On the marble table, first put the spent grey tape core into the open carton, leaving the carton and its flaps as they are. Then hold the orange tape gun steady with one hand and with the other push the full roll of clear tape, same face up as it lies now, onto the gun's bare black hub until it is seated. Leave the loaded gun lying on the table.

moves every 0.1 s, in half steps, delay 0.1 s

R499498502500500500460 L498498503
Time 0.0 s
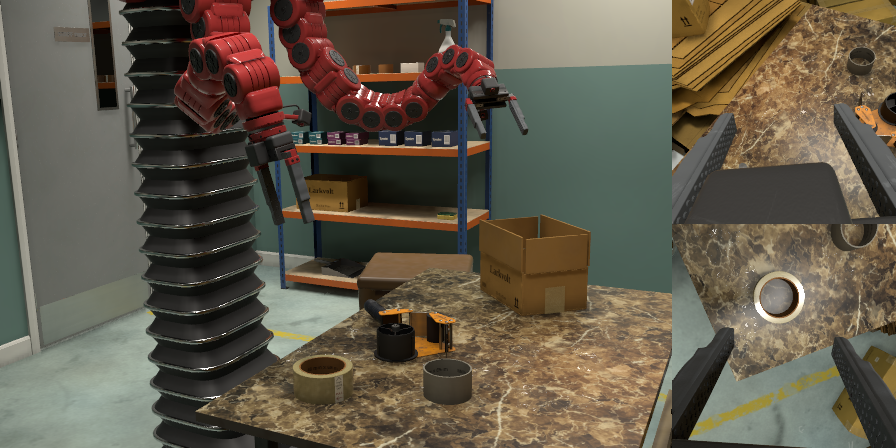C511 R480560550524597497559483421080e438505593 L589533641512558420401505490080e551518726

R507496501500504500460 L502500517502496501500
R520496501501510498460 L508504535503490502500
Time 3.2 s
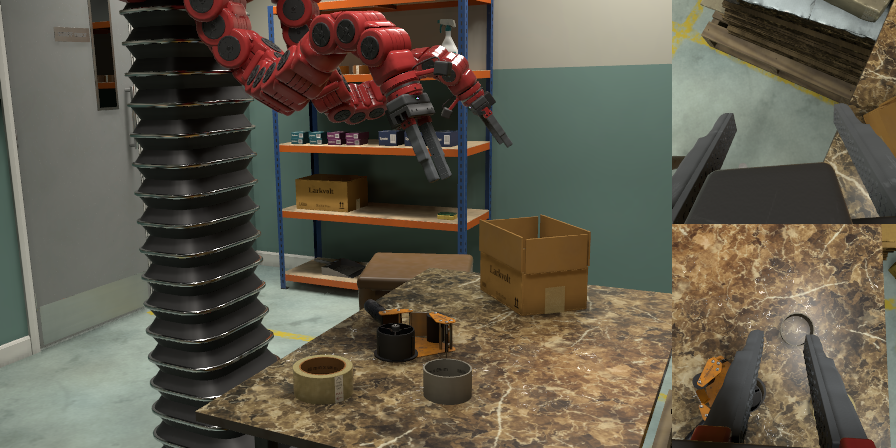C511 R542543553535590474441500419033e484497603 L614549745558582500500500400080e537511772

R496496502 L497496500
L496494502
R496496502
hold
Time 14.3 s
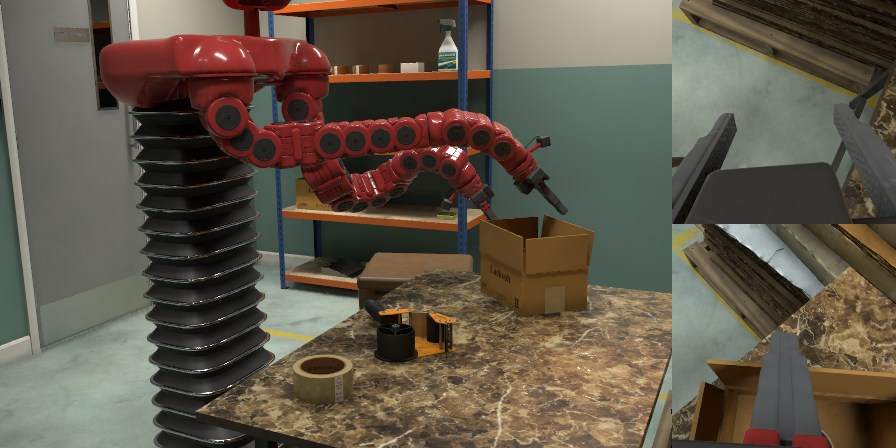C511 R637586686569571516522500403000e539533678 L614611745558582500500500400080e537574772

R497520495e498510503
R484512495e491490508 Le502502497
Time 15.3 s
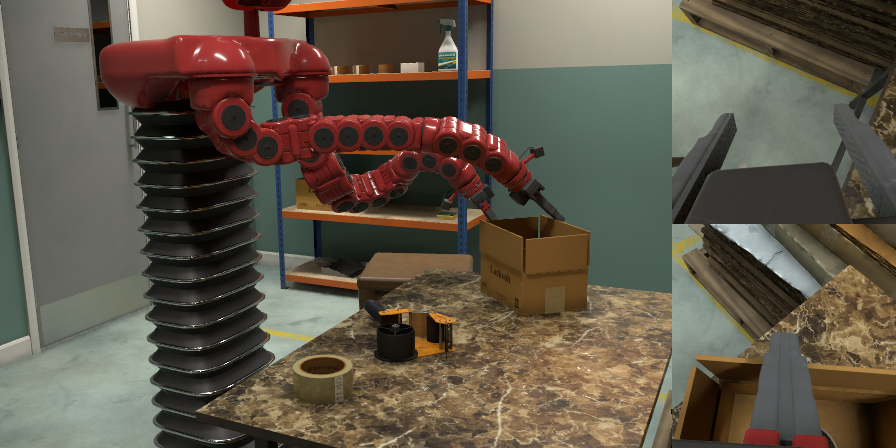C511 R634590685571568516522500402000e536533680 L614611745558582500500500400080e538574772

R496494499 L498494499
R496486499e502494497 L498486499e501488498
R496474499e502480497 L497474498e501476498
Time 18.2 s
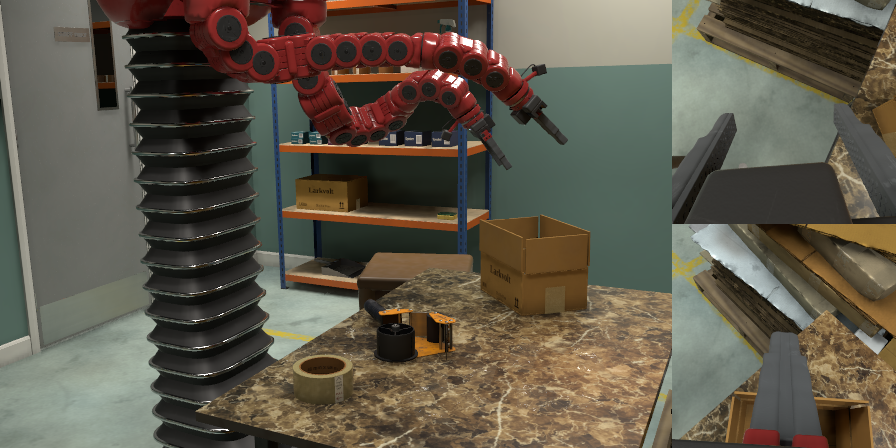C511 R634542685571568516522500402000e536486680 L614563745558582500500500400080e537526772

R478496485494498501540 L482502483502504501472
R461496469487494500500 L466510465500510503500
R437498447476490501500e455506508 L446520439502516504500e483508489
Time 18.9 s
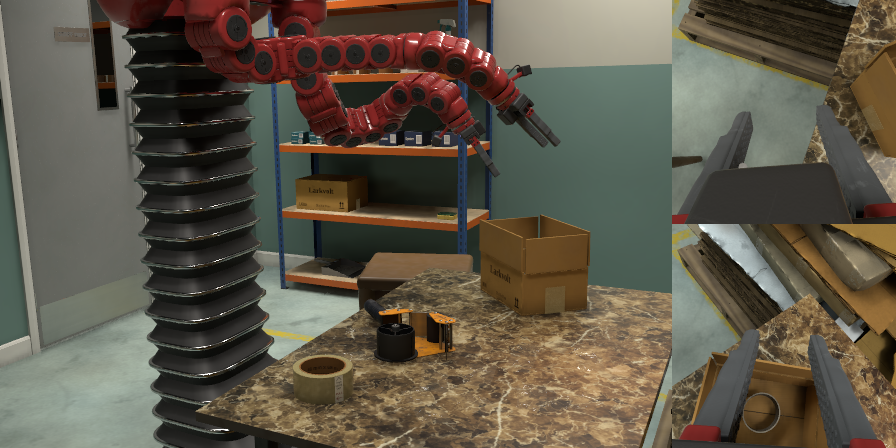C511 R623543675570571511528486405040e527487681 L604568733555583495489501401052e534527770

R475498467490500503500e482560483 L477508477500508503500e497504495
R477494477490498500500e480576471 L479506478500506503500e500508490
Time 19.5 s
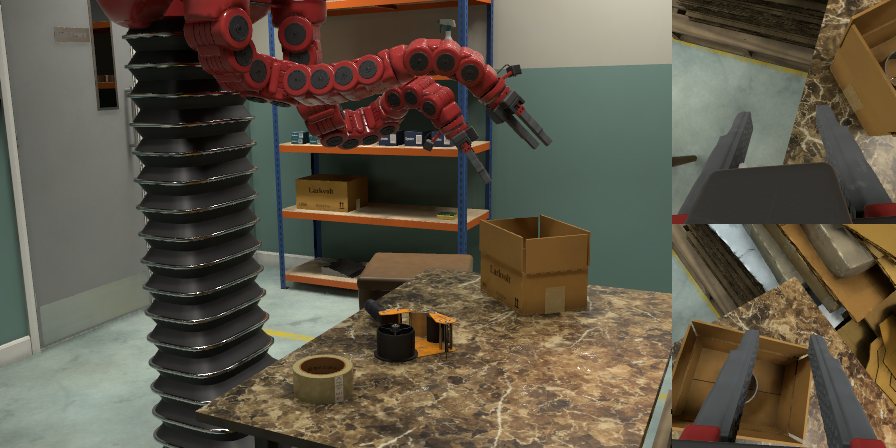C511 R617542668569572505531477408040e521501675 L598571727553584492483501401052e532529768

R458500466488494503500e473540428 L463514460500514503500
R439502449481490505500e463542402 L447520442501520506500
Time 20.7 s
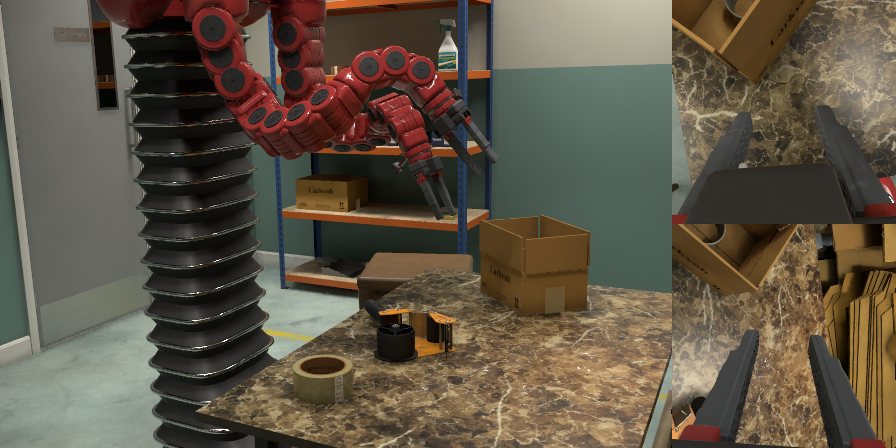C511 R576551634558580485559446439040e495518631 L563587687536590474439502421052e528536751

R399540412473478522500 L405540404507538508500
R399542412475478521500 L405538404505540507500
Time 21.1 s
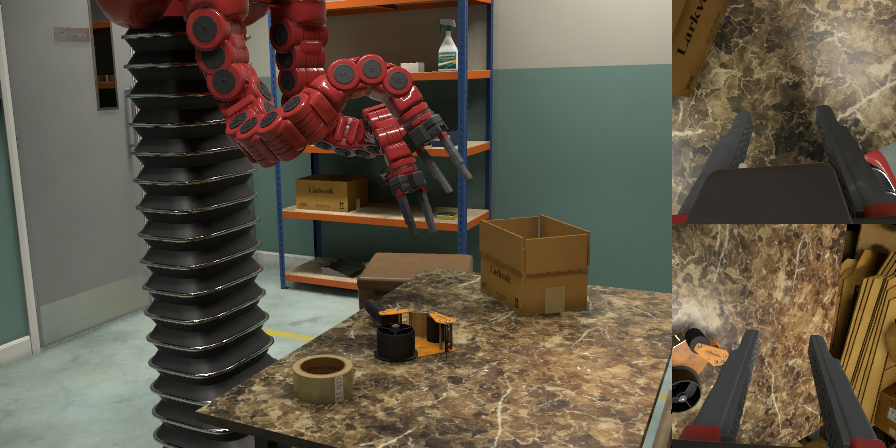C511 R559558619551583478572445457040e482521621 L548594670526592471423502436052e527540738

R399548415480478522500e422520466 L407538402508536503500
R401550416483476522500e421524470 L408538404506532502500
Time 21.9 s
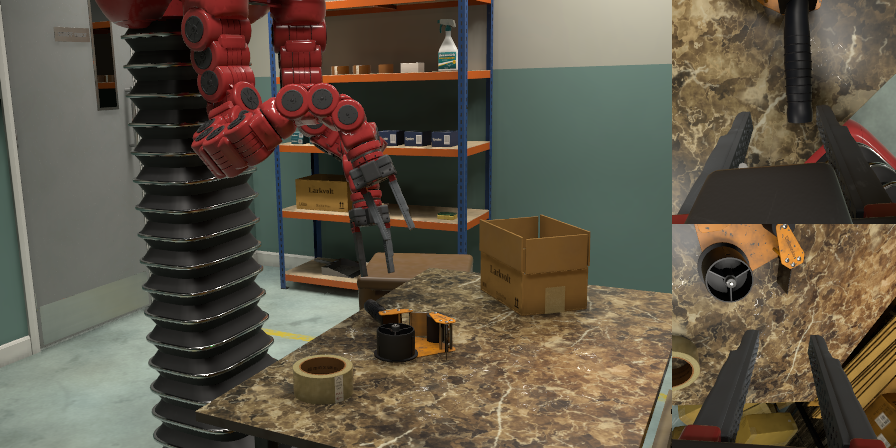C511 R526576589535589471592461493040e455529612 L519608638511595472405502469052e517546706

R403552423490476523500e448530494
R403552423493476522500e451526494 L498498499
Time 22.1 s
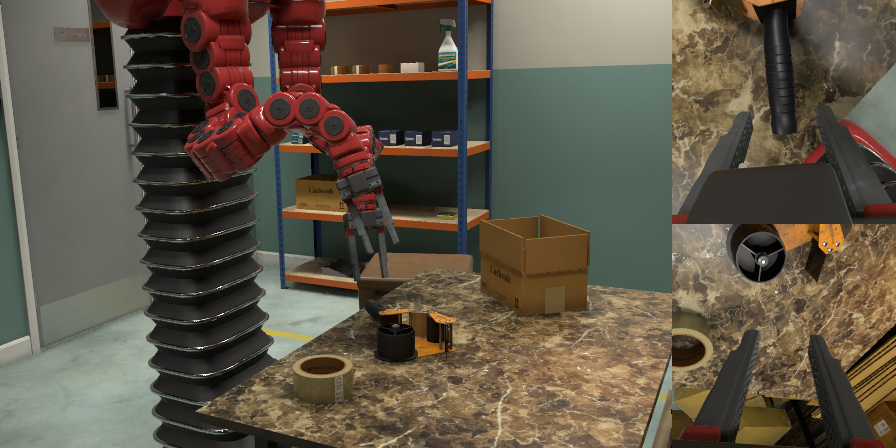C511 R518581582531590470595468501040e450532612 L516609635510595471404502472052e515547703

R402552424493476522500e457526493
R402554424493476522500e458520492
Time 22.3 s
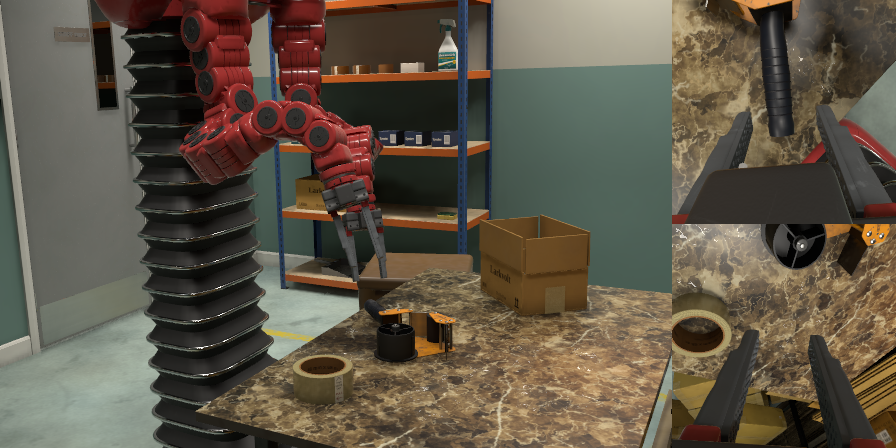C511 R510586575527591470596474509040e445534611 L515609634510595471404502473052e515546703

R402552424494476521500e465526493
R403552423494476521500
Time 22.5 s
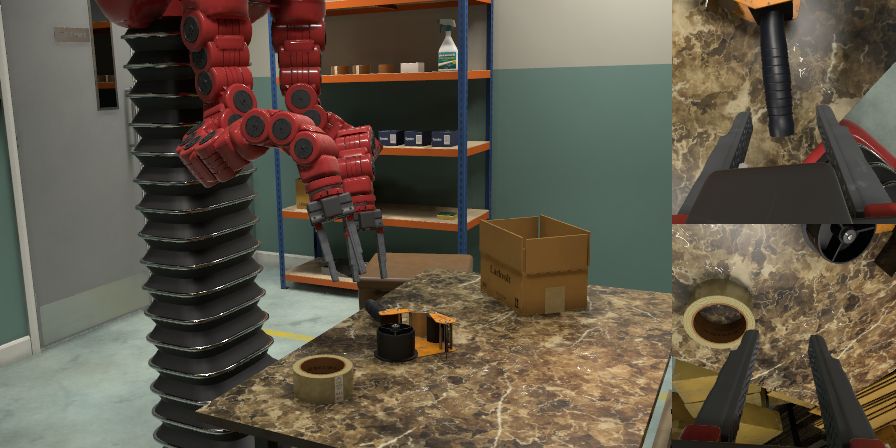C511 R501591569524592470597481516040e441536610 L515609634510595471404502473052e515547703

R403552425495476519500
R407550428494476521500
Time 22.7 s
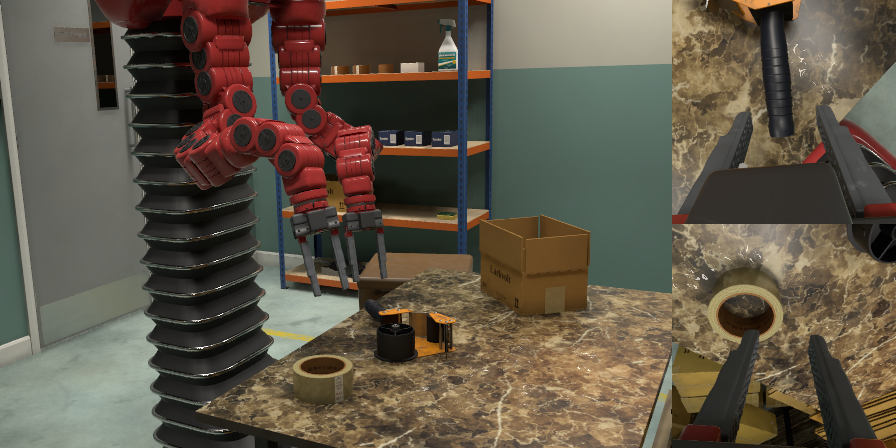C511 R493595561520593471596486523040e439538609 L515609634510595471404502472052e515546703

R416542435493478518500e489518488
R432534448495482516500
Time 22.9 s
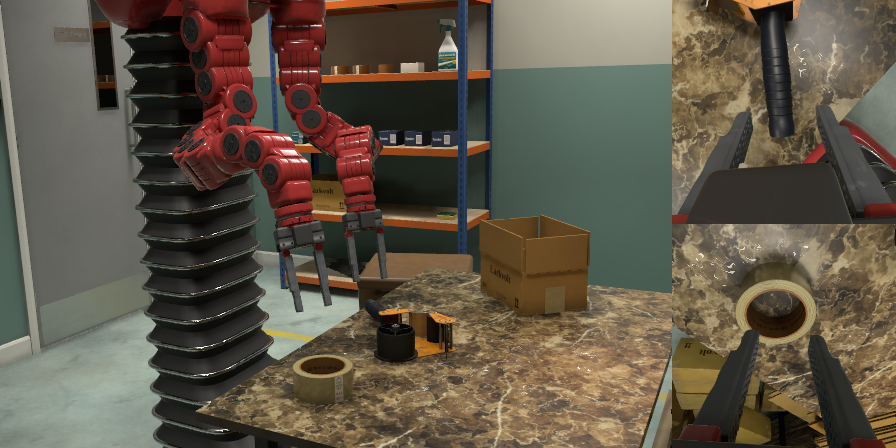C511 R485600555517594471595492531040e437539608 L515609634510595471404502472052e515546703

R452524464497488510500
R477510481498492506500
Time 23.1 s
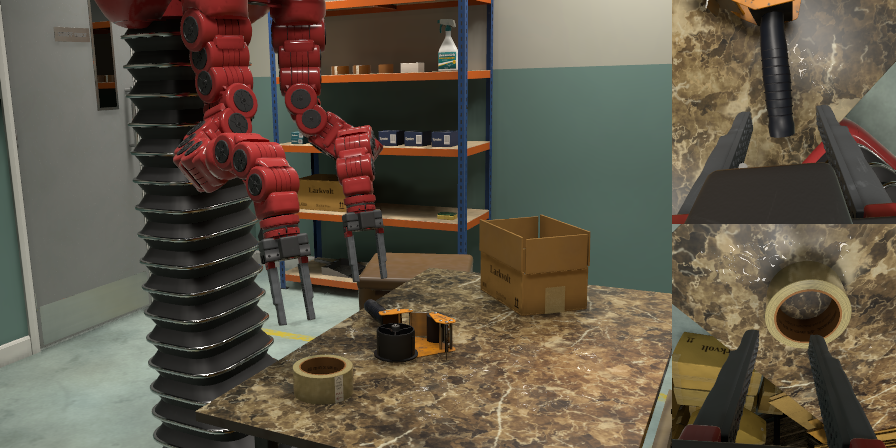C511 R478604550514595471593497536040e436541607 L515609634510595471404502473052e515546703

hold
hold
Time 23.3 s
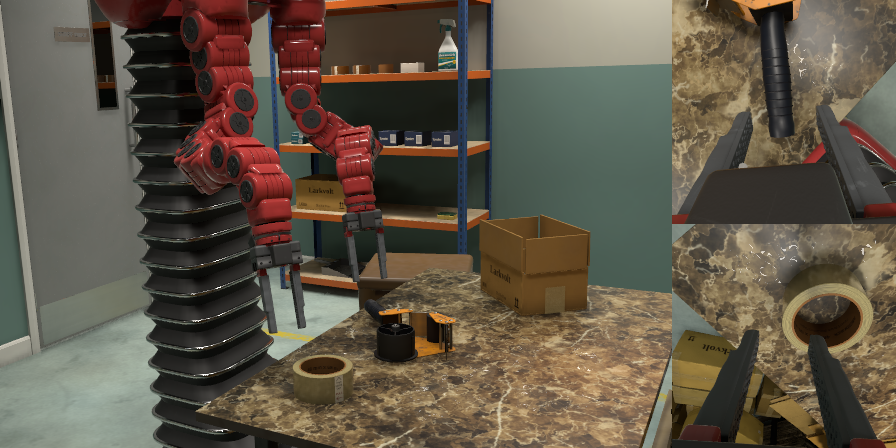C511 R476606547513595471592499539040e436541606 L515609634510595471404502472052e515546703

hold
hold
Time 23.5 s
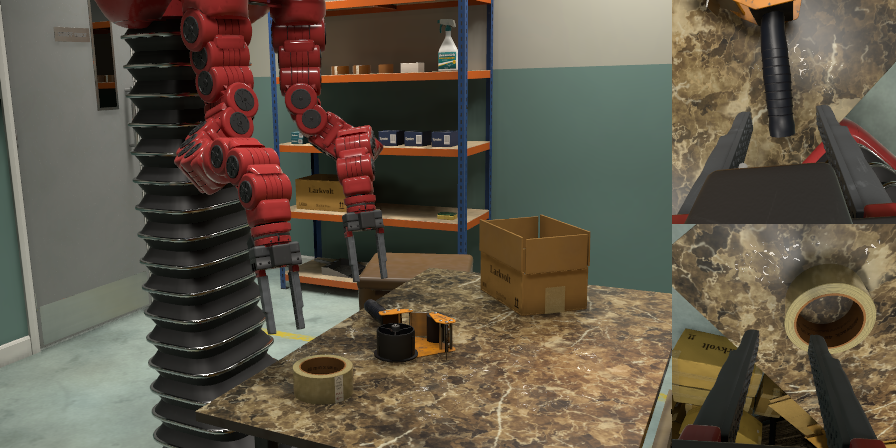C511 R476606547513595471592500540040e436541606 L516609634510595471404502472052e515546703

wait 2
R500496503 L500496503
hold
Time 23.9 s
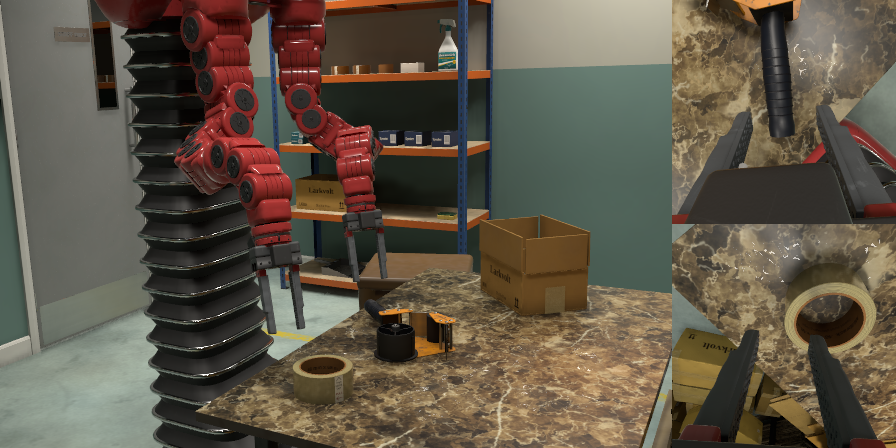C511 R476606547513595471592500540040e436541606 L516609634510595471404502472052e515546703

R500496503
R500496503 L500498503
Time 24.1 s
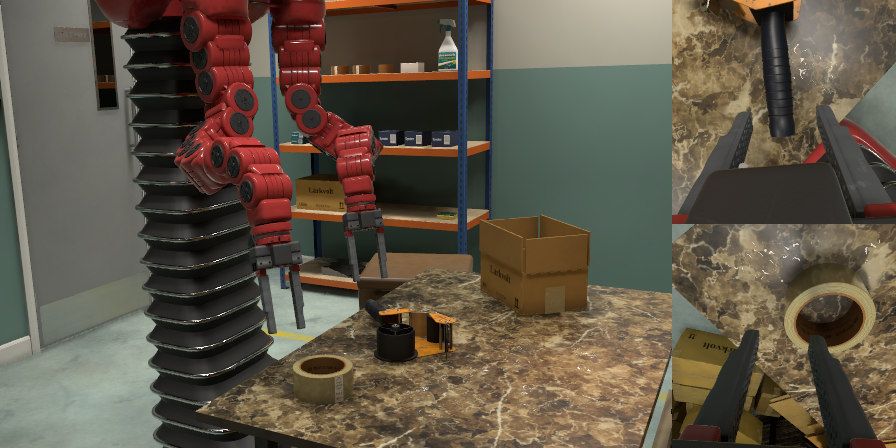C511 R476606547513595471592500540040e436541606 L516609634510595471404502472052e515546703

hold
R500496503
L500500503
R504510498 L502512497
R509528492 L507530488
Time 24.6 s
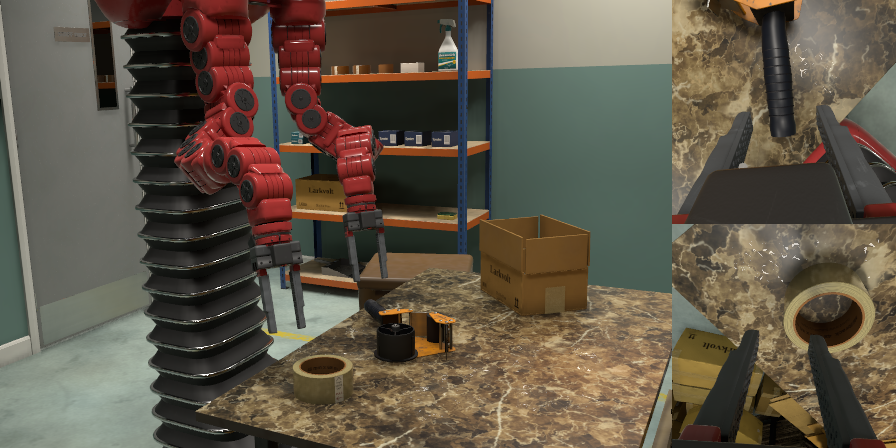C511 R476606547513595471592500540040e436541606 L516609634510595471404502472052e515546703

R517550485499502502500 L513552477498500499500
R521564481 L519570469498498499500
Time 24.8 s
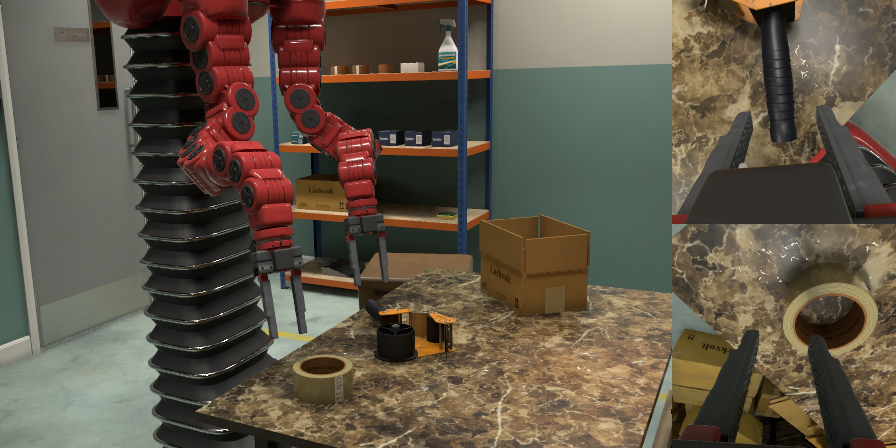C511 R477609546513595471592499540040e438542606 L516612633510595471404501473052e515547702

R517566482 L517574472
R514558486 L512568479
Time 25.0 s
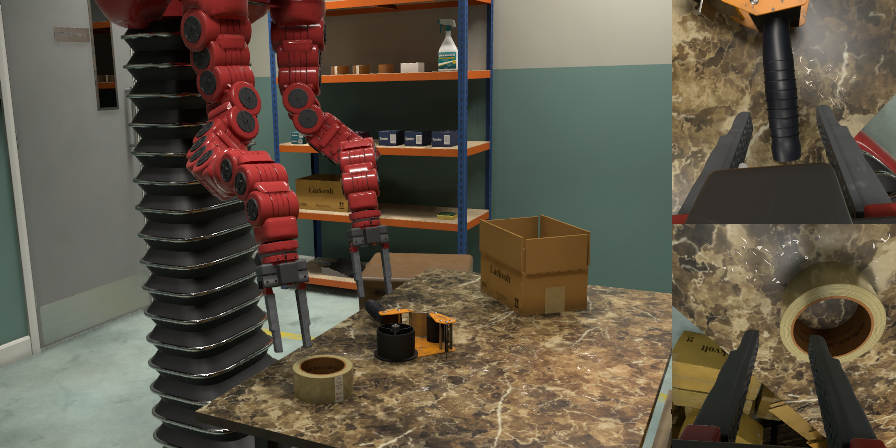C511 R479614544513595471592500539040e442544606 L519619630510595471404501472052e513550700

R507548491 L507554485
R505536491 L503540490
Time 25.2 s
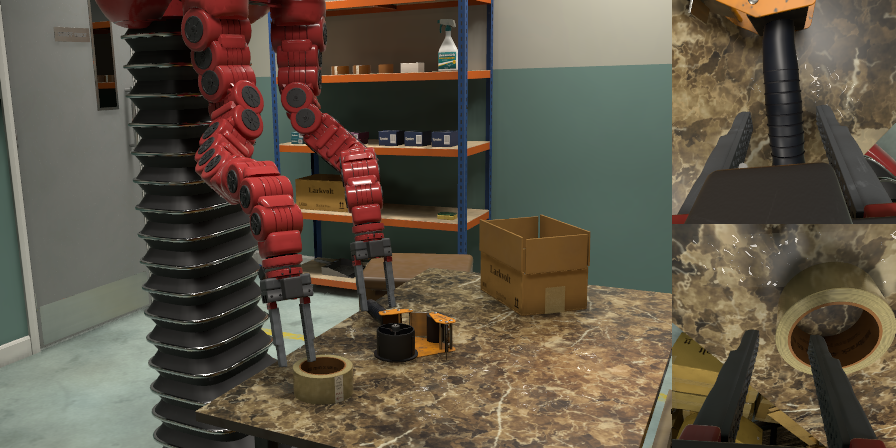C511 R480620542512595471592500539040e446547605 L519625628510595471404501472052e511552697

R504522495 L501526496
hold
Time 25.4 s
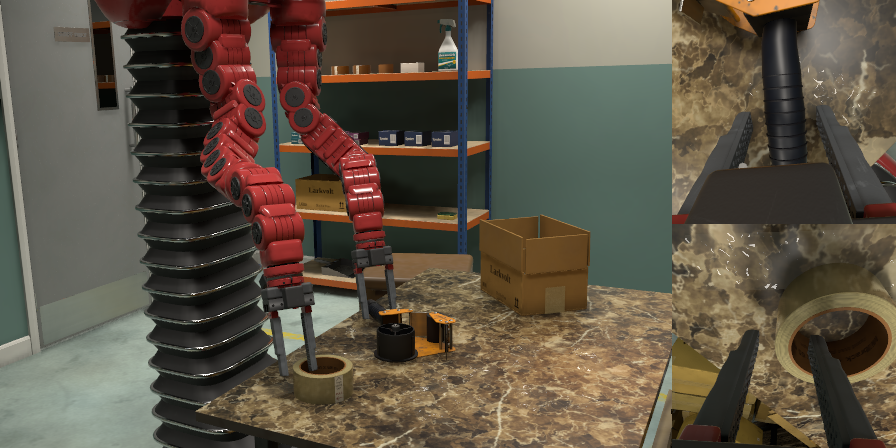C511 R480623541512595471592500539040e449548605 L520628627510595471404501472052e510554696

hold
R498496503497500500460 L500498503498500499460
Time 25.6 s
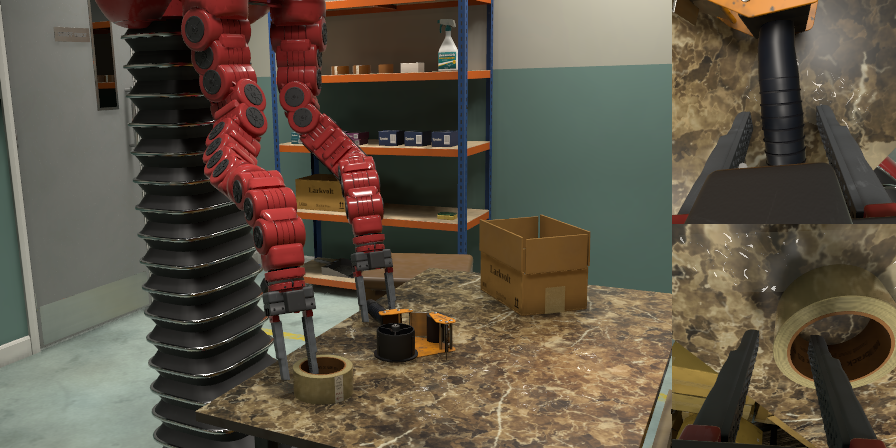C511 R481624541512595471592500539040e450548605 L520629626510595471404502472052e509555695

L500498503500500500460
L500498503500500500460
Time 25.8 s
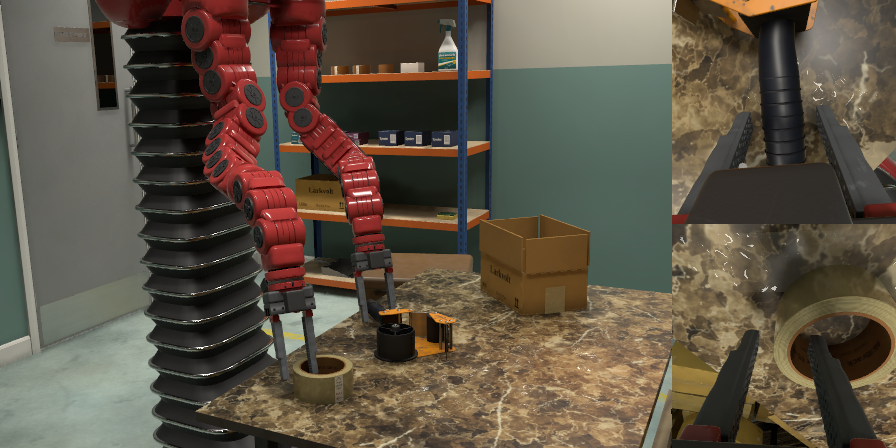C511 R481624541512595470592501539033e450549605 L520629626510595471404502472045e509555696

R500498500500500500500 L499498502500500500462
hold
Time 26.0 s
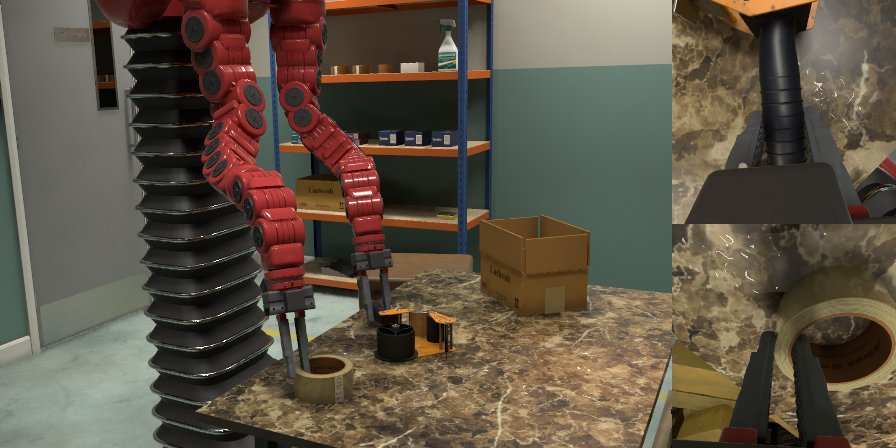C511 R480624541512595470592501539014e449549606 L520629626510595471404502472029e509555695

hold
hold
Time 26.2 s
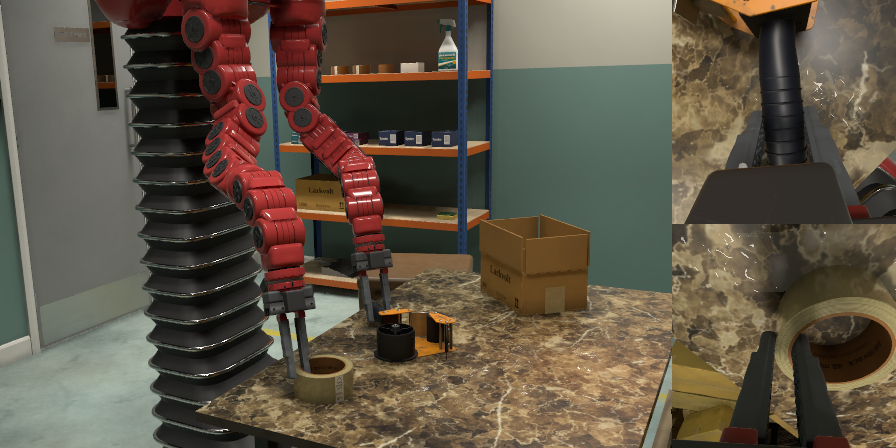C511 R481624541512595470592501539013e450549605 L520629626510595471404502472029e509555695

hold
R500478503
R503456505
R514432514500496500500
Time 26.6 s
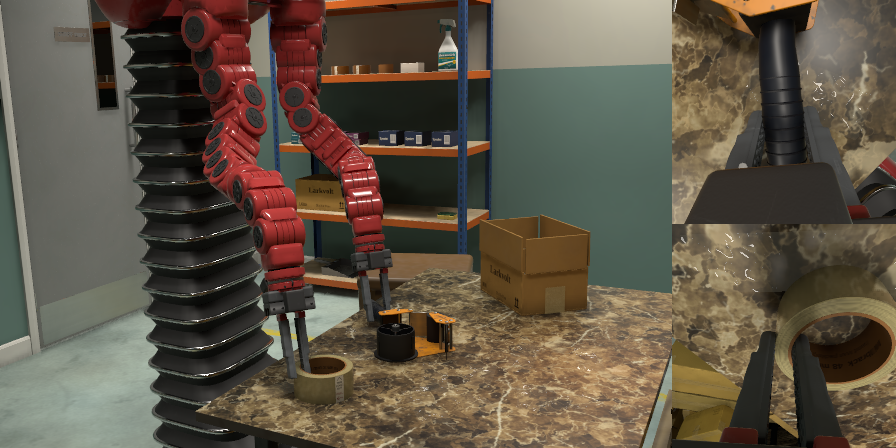C511 R481624541512595470592501539013e450548605 L520629626510595471404502472029e509555695

R528424530501492498500 L500498503
R551426548501484498500
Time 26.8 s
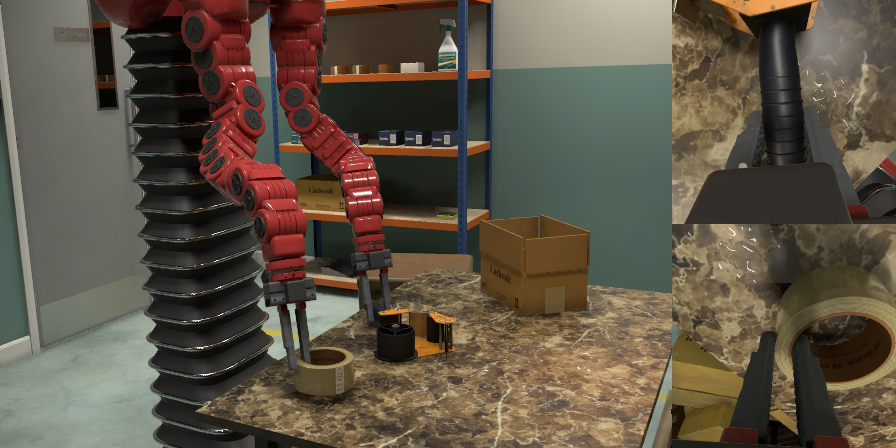C511 R481619542512595470592501539013e448547606 L520629626510595471404502472029e509555695

R566436565501478498500
R580450579503474500500
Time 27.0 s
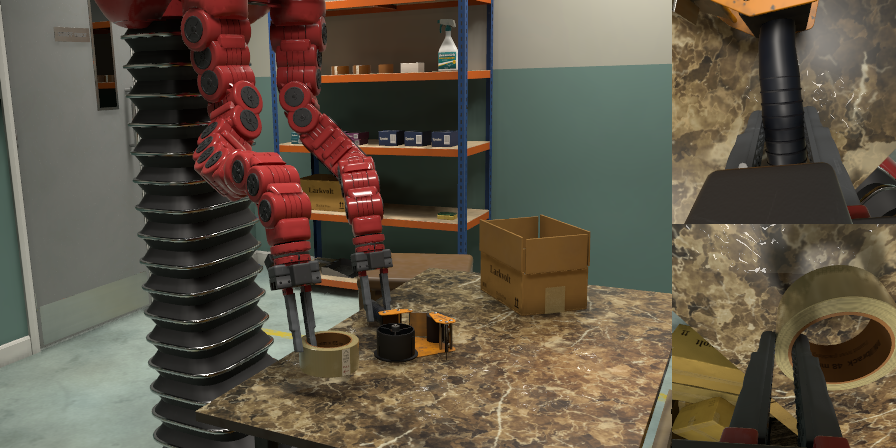C511 R485612545513594470590501543013e446545606 L520629626510595471404502472029e509555695

R587460587503472500500
R595470589501470498500
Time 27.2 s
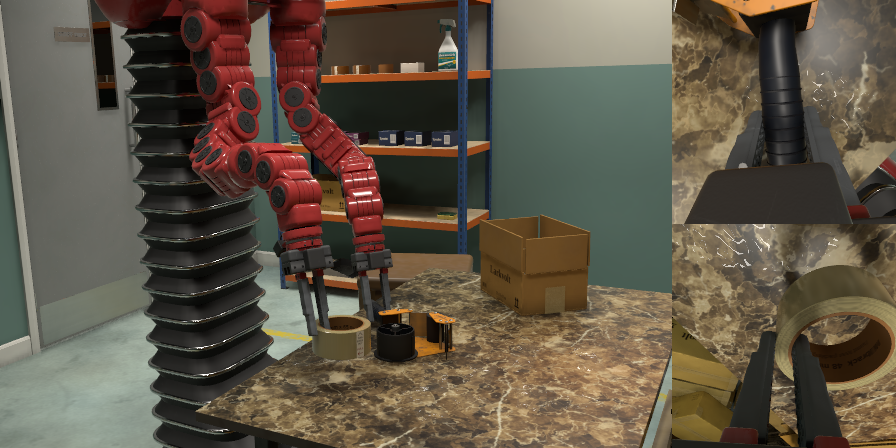C511 R491608552515595471587501549013e446544608 L520629626510595471404502472029e509555695

R596482592501470498500
R593490589501472498500
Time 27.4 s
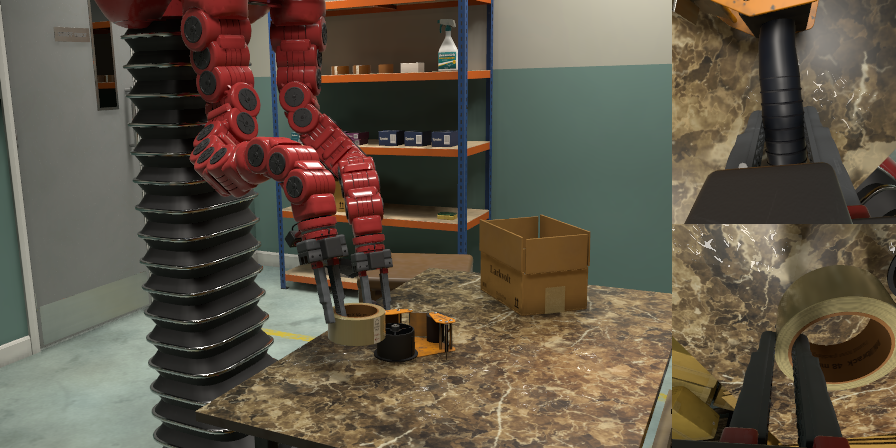C511 R499605559517595473582501557013e449544610 L520629626510595471404502472029e509555695

R586494581501474498500
R567502566501478498500
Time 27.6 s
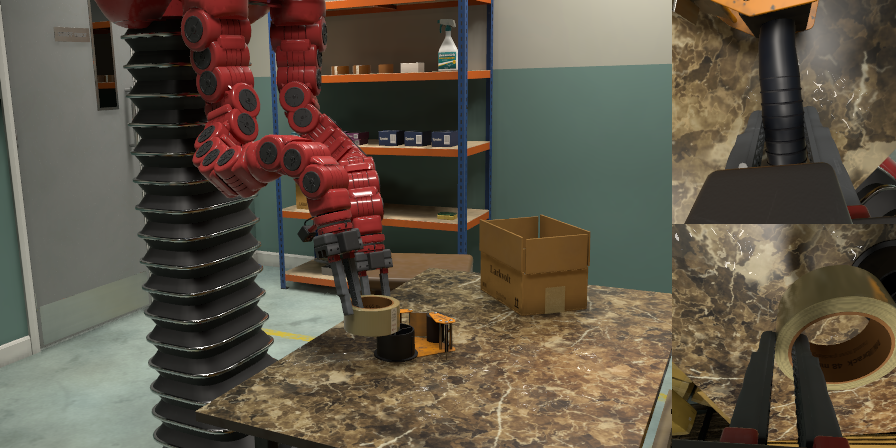C511 R507605567520595474577501563013e452545612 L520629626510595471404502472029e509555696

R545512549500484500500
R526518531
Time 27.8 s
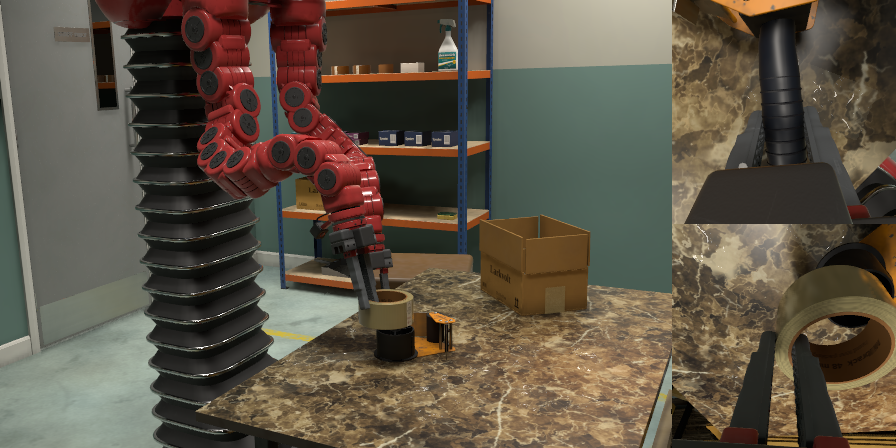C511 R514604573522595476573501569013e456546614 L520629626510595471404502472029e509555696

R513518518500496500500
R505512509
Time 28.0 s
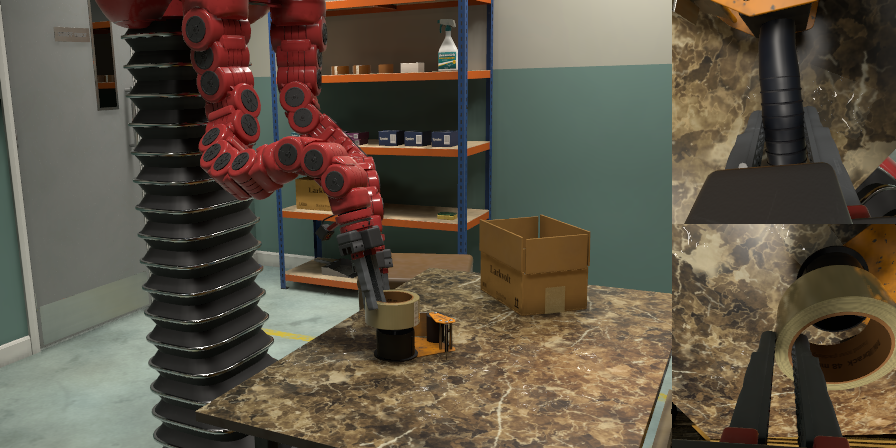C511 R517606576522595477570501571013e458547615 L520629626510595471404502472029e509555696

hold
R500498503
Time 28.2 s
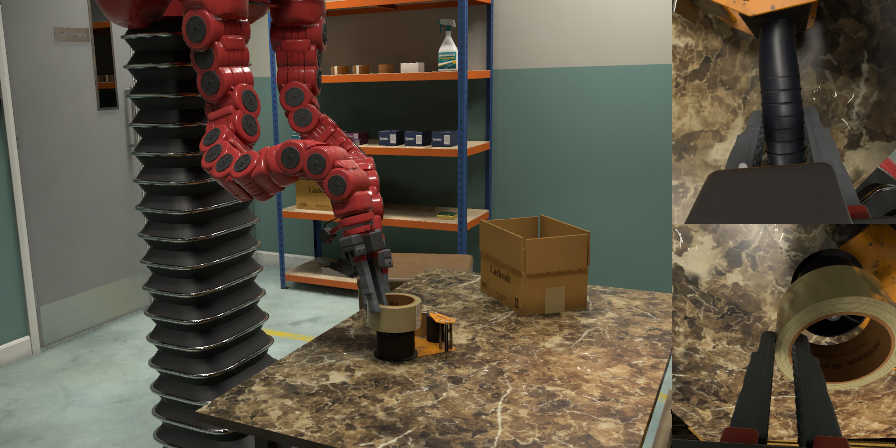C511 R517608576522595477570501572013e458548616 L520629626510595471404502472029e509555696

hold
R499496502501500498500
hold
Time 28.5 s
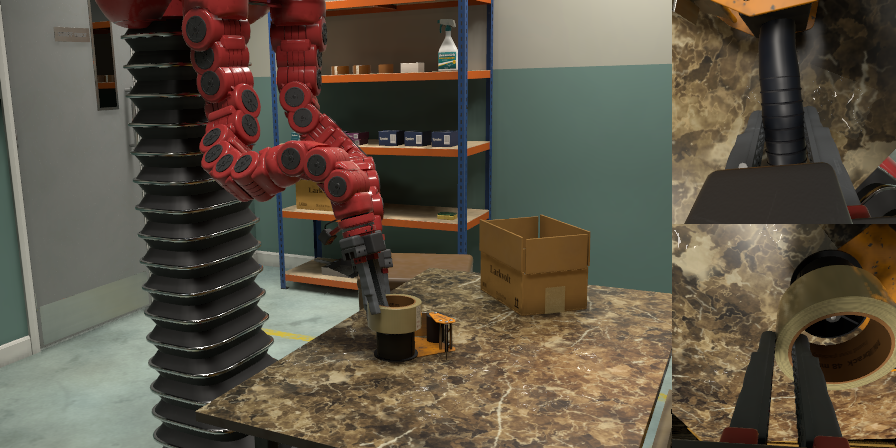C511 R517608577522595477570501572013e458548616 L520629626510595471404502472029e509555696

hold
hold
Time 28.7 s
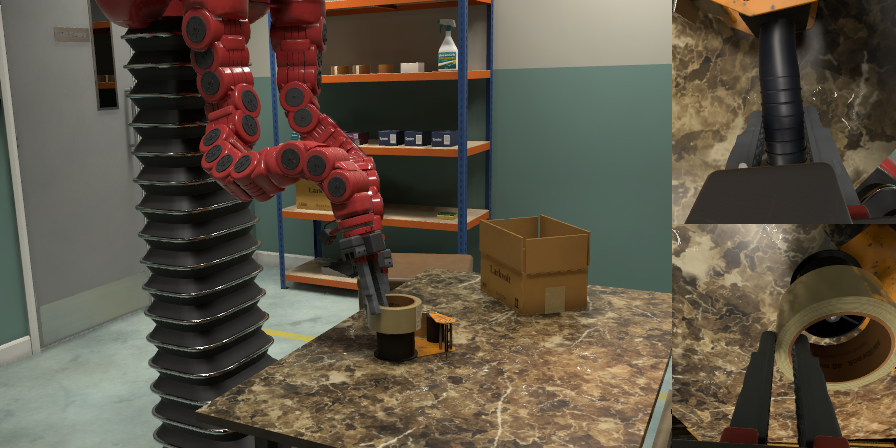C511 R517608576523595477570500572013e458548616 L520629626510595471404502472029e509555696

R502502504
R502510507
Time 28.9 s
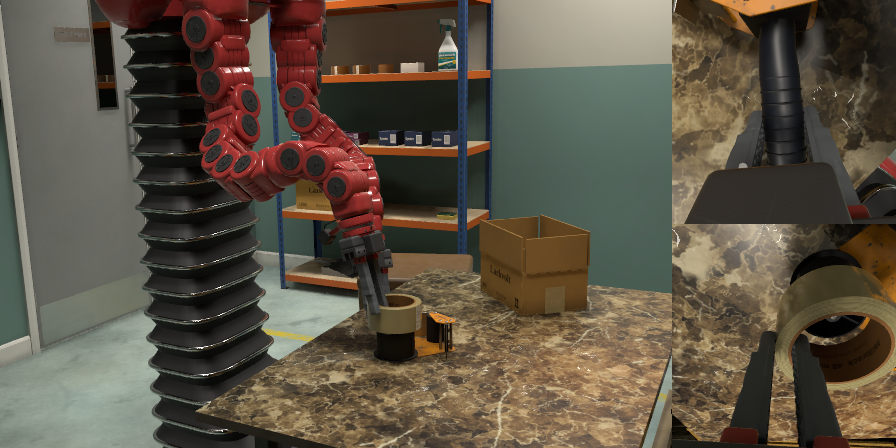C511 R517608576523595477570500572013e458548616 L520629626510595471404502472029e509555696

R502516507
R501520506
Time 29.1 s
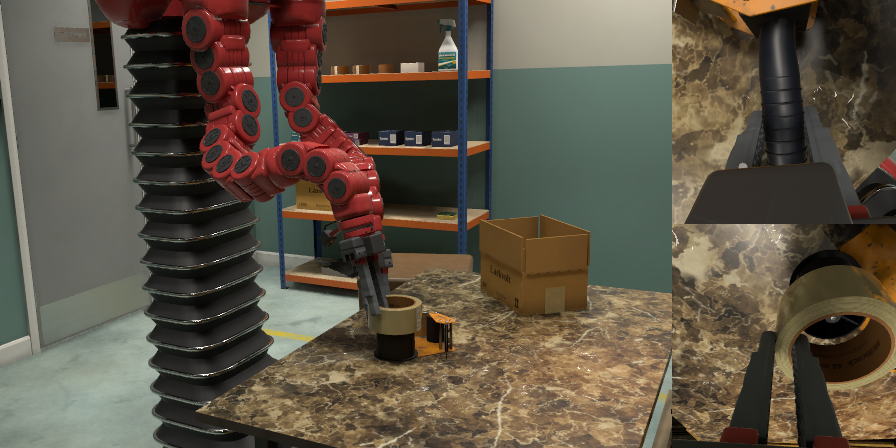C511 R517609577523595478570500572013e459548616 L520629626510595471404502472029e509555696

R499524504
R499530504
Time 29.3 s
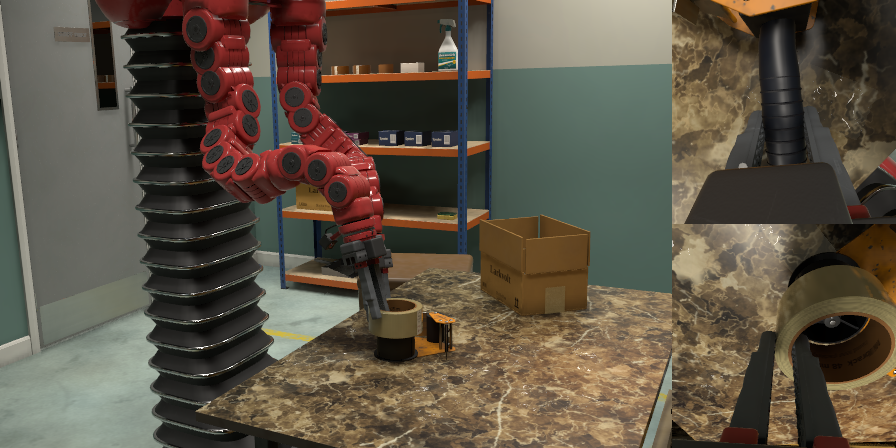C511 R518611577523595477570500572013e459549617 L520629626510595471404502472029e509555696

R498532503
R499530502
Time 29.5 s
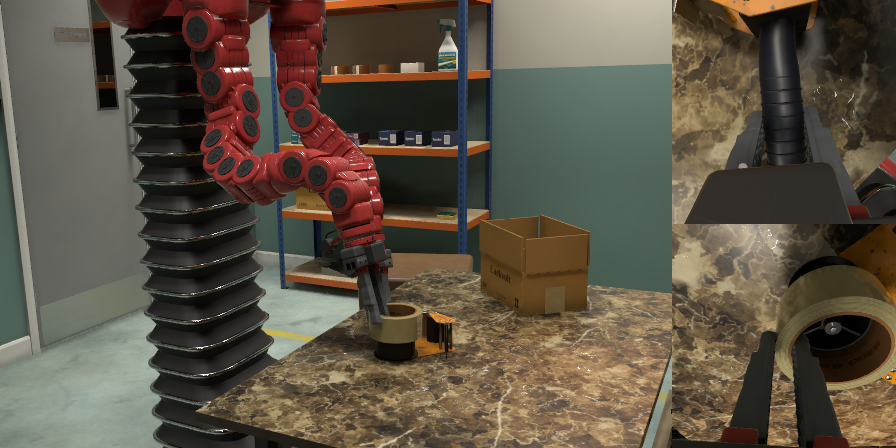C511 R518614577523595478570500572013e459550617 L520629626510595471404502472029e509555696

R499518502
hold
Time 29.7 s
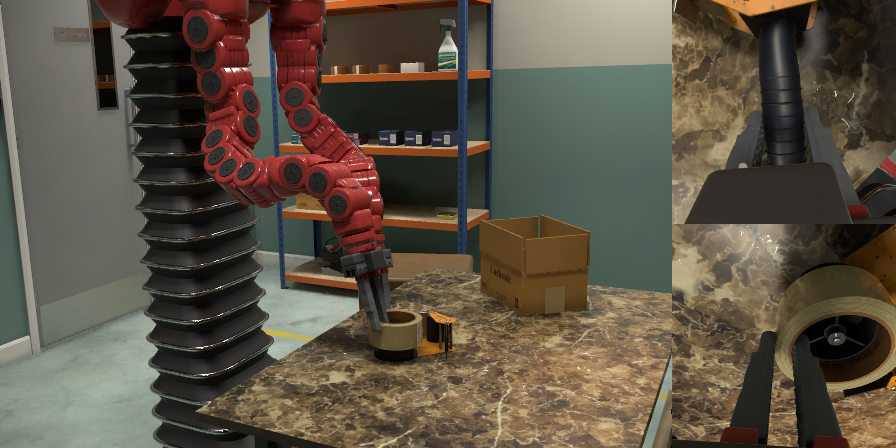C511 R518617577523595478570500571013e459552618 L520629626510595471404502472029e509555696

R499500504
hold
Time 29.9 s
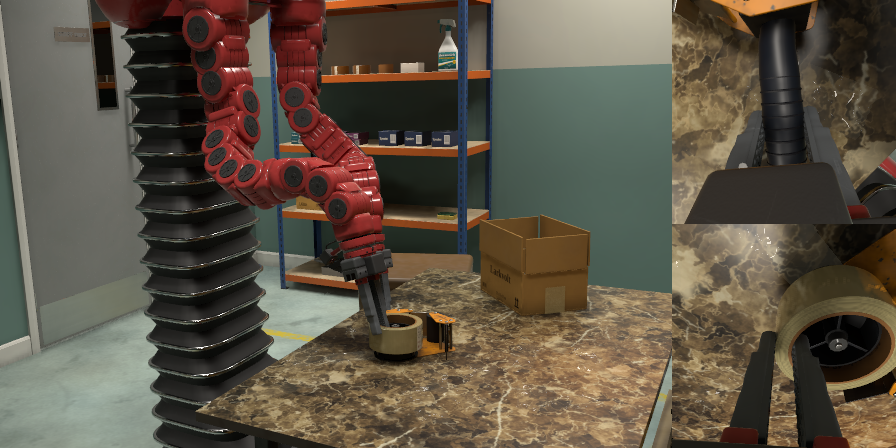C511 R518619577523595477570500572013e459552618 L520629626510595471404502472029e509555695

hold
hold
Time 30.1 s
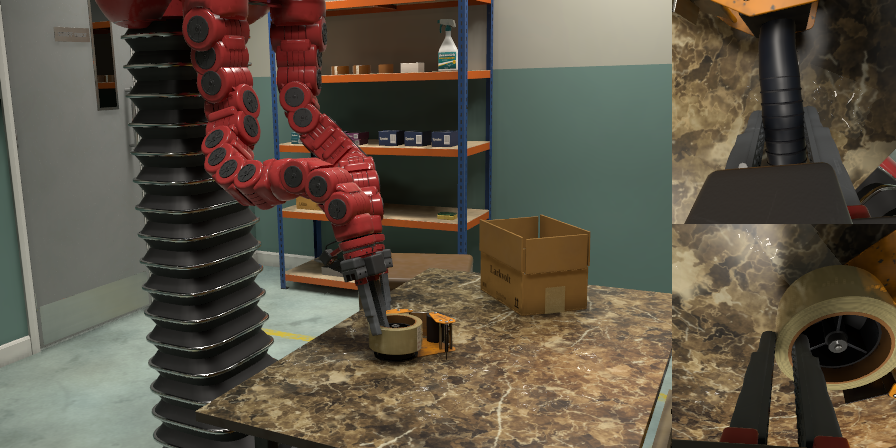C511 R518619577523595477570500572013e459552619 L520629626510595471404502472029e509555696

R499496502500500500512
hold
hold
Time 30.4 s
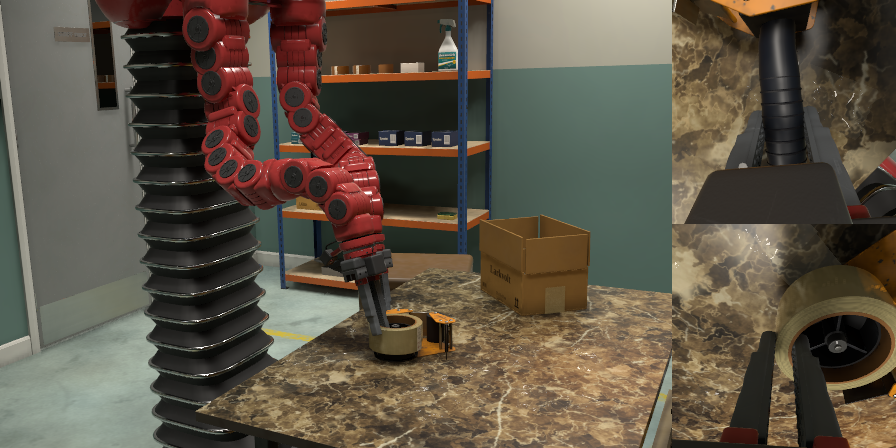C511 R518619577523595477570500572013e459552619 L520629626510595471404502472029e509555696

hold
hold
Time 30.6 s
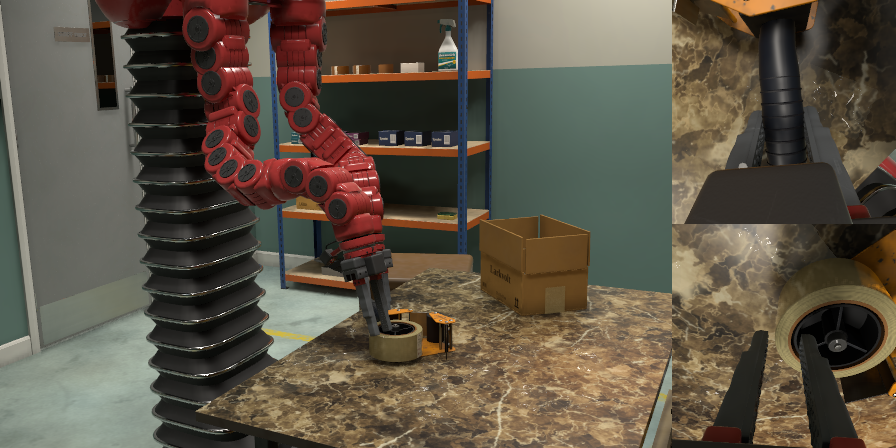C511 R518619577523595477570500572025e460552618 L520629626510595471404502472029e509555695

hold
R500488503e499490494
R502472504
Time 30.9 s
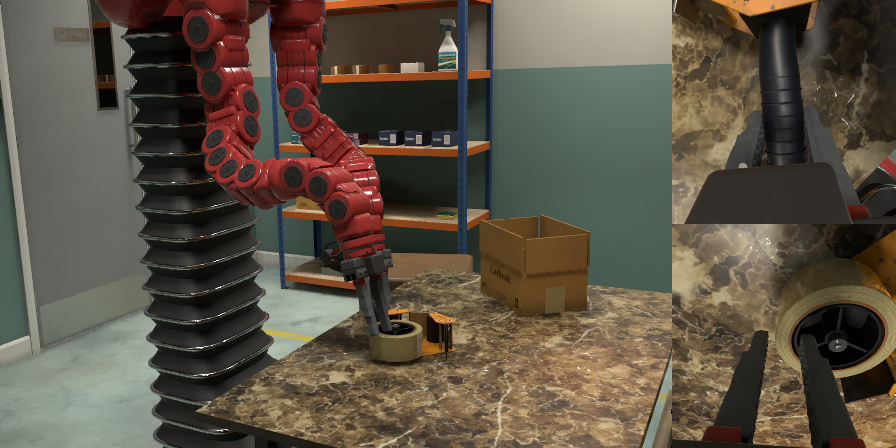C511 R518619577523595478570500572025e459552618 L520629626510595471404502472029e509555695

R508464509500500500540
R521470519500500500540
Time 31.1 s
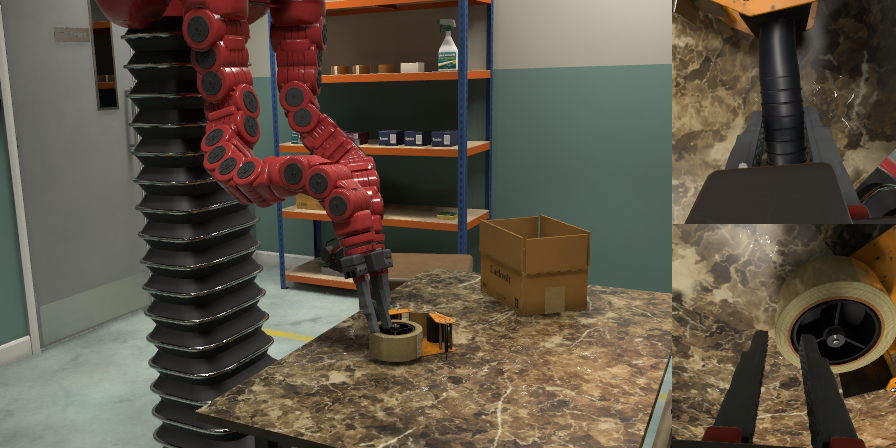C511 R518616577523595477570500572025e459551618 L520629626510595471404502472029e509555695

R532482528502500501540
R541492535502500501540
